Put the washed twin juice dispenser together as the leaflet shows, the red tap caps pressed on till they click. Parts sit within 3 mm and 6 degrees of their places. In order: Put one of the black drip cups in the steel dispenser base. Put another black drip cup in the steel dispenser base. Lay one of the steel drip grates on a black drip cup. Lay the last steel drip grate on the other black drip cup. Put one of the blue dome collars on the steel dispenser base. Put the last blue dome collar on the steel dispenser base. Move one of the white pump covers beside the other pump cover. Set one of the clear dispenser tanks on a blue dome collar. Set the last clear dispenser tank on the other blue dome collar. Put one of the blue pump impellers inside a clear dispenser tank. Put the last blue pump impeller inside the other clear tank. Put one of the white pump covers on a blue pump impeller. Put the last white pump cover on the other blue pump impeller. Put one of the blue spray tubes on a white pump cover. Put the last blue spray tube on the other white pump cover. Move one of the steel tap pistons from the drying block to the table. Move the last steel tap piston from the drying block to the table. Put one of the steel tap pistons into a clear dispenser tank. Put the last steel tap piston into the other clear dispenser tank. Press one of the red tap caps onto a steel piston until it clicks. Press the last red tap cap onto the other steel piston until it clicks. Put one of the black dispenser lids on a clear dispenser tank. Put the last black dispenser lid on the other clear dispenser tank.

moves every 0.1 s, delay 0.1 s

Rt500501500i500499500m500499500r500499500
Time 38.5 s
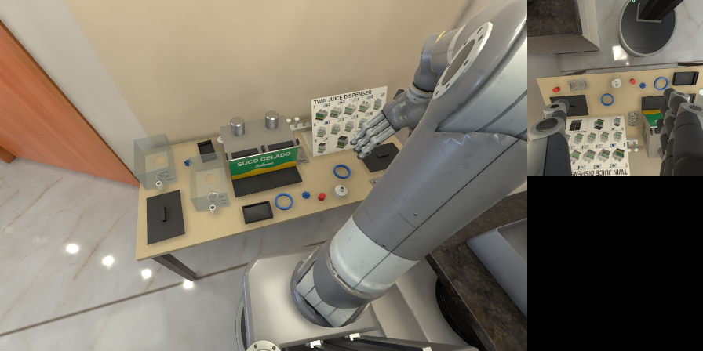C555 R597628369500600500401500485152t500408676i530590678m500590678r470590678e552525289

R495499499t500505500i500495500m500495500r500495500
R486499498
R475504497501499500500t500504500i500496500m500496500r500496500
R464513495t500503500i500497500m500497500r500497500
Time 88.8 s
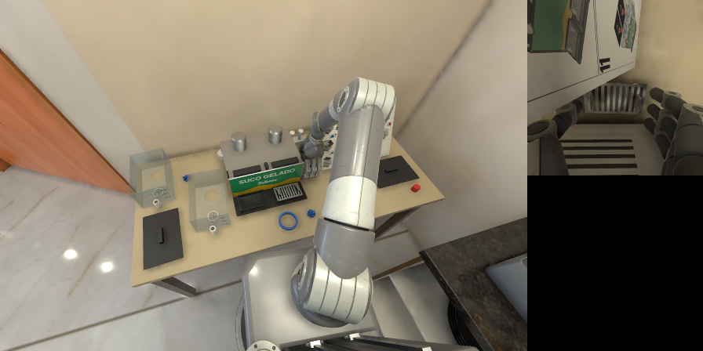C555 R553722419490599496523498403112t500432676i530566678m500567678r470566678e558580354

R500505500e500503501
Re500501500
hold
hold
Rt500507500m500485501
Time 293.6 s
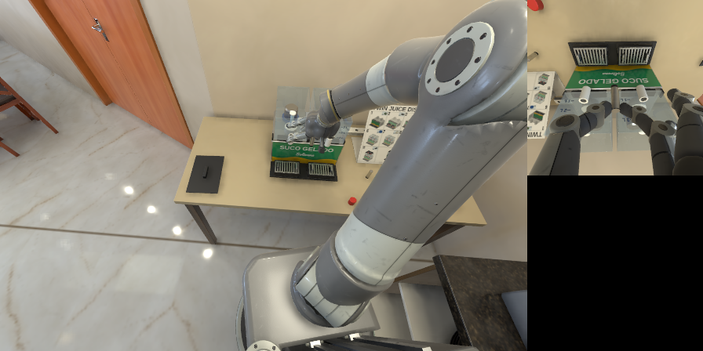C555 R545653407500588547401495510010t500483675i530595676m500516677r470602674e554528299

R461493525500492501500
R470499519500494500500
R480505512501496500500
R490504505
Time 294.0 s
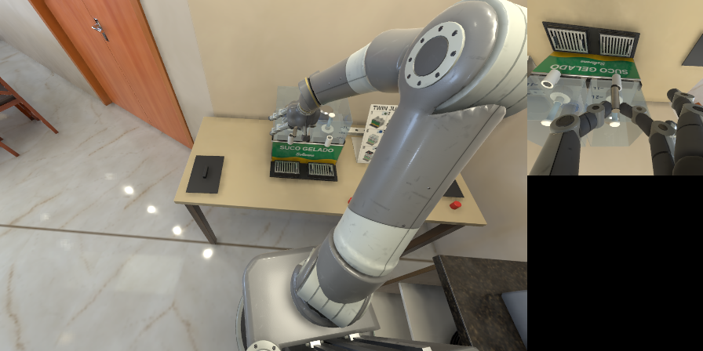C555 R531652416495588546400495500010t500483675i530595676m500516677r470602674e554531307

hold
R501499500
hold
hold
hold
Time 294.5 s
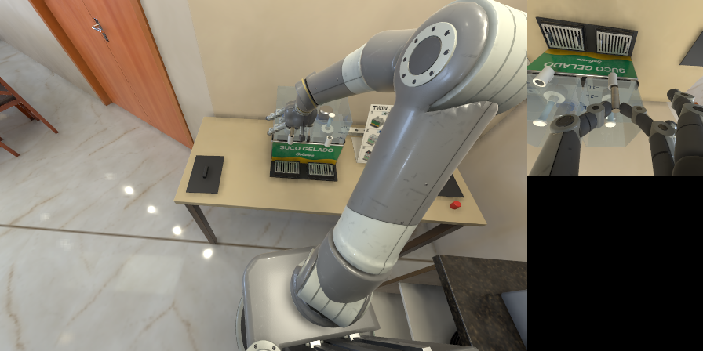C555 R530652416495588547400494500010t500483675i530595676m500516677r470602674e553531307

R501503506t500524488i500502499m500465481r500507495
R501506512t500531483i500501500m500456472
R501508514m500455472r500507496
R501506512t500531483i500499501r500506496
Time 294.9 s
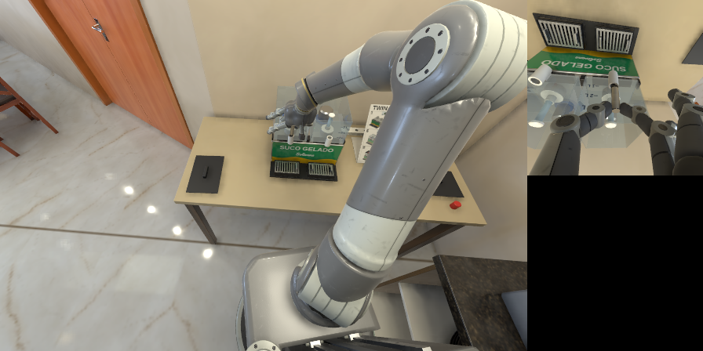C555 R531655420495588547400494500009t500484675i530596676m500516677r470603673e554534312

R501503506
hold
hold
hold
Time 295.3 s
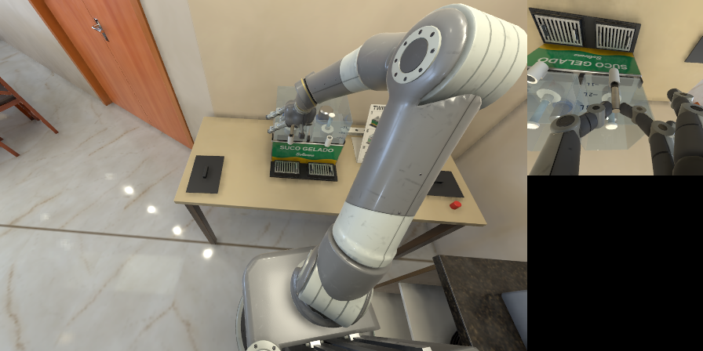C555 R531656422495588547400494500009t500484675i530595676m500516677r470603673e555535314

R500501500
R501503500500500501500
R501505500
R501506500
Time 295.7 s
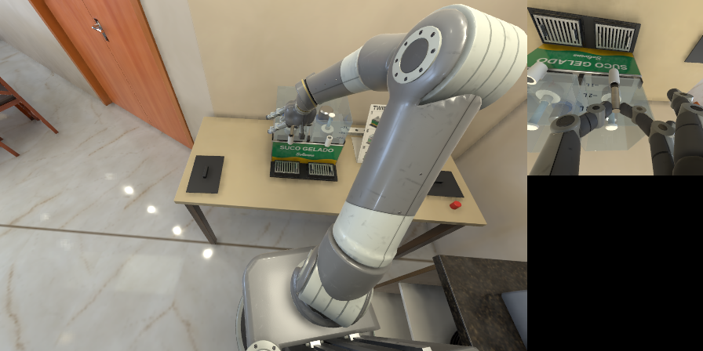C555 R531657422494588547400493500009t500484675i530595676m500516677r470603673e555535314

R499506500
R500505500
R500504499
R500504500
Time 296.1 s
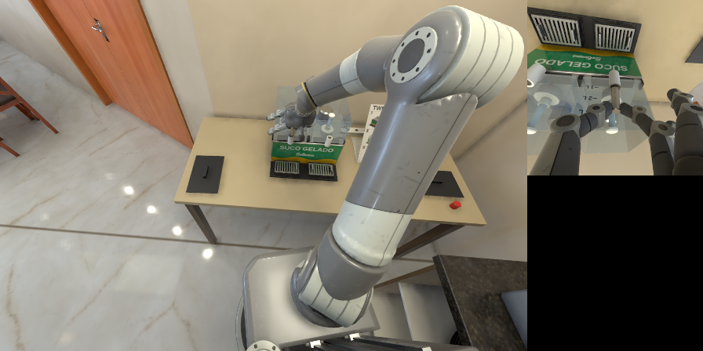C555 R531658422494588547400493500008t500485675i530595676m500516677r470603673e555536315

hold
hold
R500509499
R500515500
